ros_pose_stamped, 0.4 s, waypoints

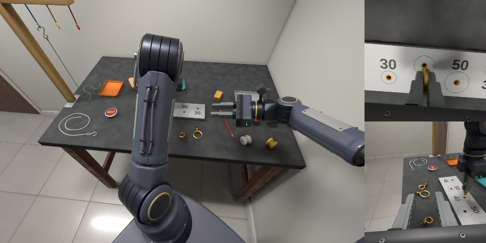R 412 216 215, -43 87 -25, 89 45 4, 30. L 458 479 75, 0 0 -100, 56 -83 0, 5. Camera 31 50 650, 48 40 -78, 64 -77 0
right_pose: {position: {x: 0.4123, y: 0.2161, z: 0.2149}, orientation: {x: -0.404, y: -0.680, z: -0.335, w: 0.513}}
right_gripper: {position: 0.0297}
left_pose: {position: {x: 0.4579, y: 0.4791, z: 0.0750}, orientation: {x: 0.956, y: 0.294, z: 0.000, w: 0.002}}
left_gripper: {position: 0.0055}

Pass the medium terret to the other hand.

right_pose: {position: {x: 0.4123, y: 0.2165, z: 0.2149}, orientation: {x: -0.404, y: -0.680, z: -0.335, w: 0.513}}
left_pose: {position: {x: 0.4579, y: 0.4802, z: 0.0601}, orientation: {x: 0.956, y: 0.293, z: -0.001, w: 0.002}}
left_gripper: {position: 0.0004}
